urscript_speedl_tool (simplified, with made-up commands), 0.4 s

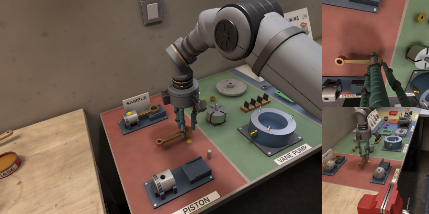R 35 522 535, 1 100 2, 29 -2 96, 43. Camera 578, -7 61 79, 99 11 0

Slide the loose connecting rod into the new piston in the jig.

speedl(in_tool([-0.176, -0.154, -0.071, 0.00, 0.00, 0.04]), a=5)
rq_move(187)
